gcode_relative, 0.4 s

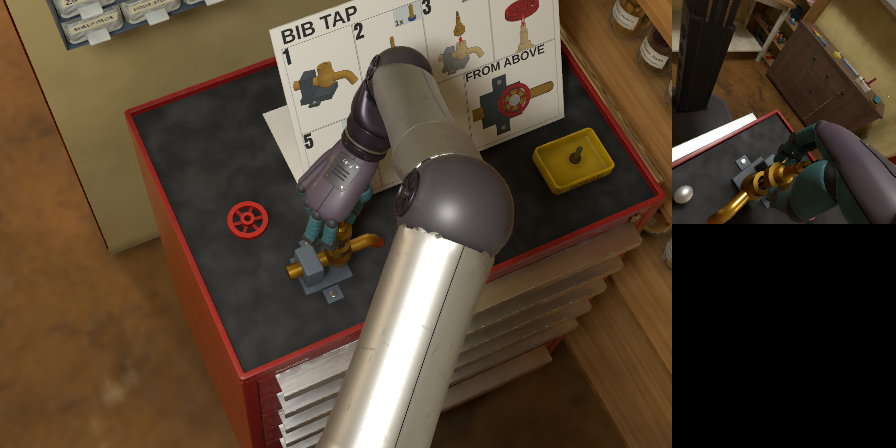R 539 -121 120, 0 0 -100, -61 79 0, 25, tips 15 26 124, 24 67 126, 6 66 125, -10 42 56, -22 42 51. Base. Camera 1 29 1300, 42 -11 -90, -19 -98 4

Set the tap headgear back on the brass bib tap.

G91 G1 X-1.0 Y-1.1 Z-2.1 A0.0 B0.0 C0.0 S10.5
M100 (index) -0.7 -1.8 -0.7
